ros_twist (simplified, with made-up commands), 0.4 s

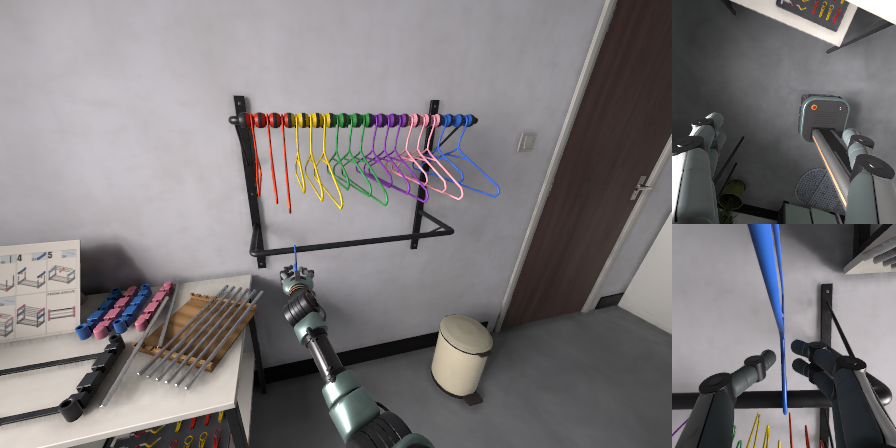R 808 -280 169, 94 -30 -16, 30 95 -1, 16, tips 0 -18 146, 12 16 146, -12 16 146. L 350 401 352, 0 0 -100, 0 -100 0, 126, tips 0 75 145, 12 -74 147, -12 -74 147. Base. Head -30 23. Camera 134 -45 642, 80 -46 -39, -50 -87 0

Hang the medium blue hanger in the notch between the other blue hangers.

right_twist: {linear: {x: 0.012, y: -0.004, z: -0.002}, angular: {x: 0.01, y: 0.00, z: -0.01}}
right_gripper: {position: 0.014}
right_thumb: {thumb_x: 0.000, thumb_y: 0.008, thumb_z: -0.001}
right_index: {index_x: 0.000, index_y: -0.005, index_z: 0.000}
right_middle: {middle_x: 0.000, middle_y: -0.005, middle_z: 0.000}
left_twist: {linear: {x: 0.000, y: 0.000, z: 0.000}, angular: {x: 0.00, y: 0.00, z: 0.00}}
left_gripper: {position: 0.126}
left_thumb: {thumb_x: 0.000, thumb_y: 0.000, thumb_z: 0.000}
left_index: {index_x: 0.000, index_y: 0.000, index_z: 0.000}
left_middle: {middle_x: 0.000, middle_y: 0.000, middle_z: 0.000}
cmd_vel: {linear: {x: 0.000, y: 0.000}, angular: {z: 0.000}}
head: {pan: 0.00, tilt: 0.00}
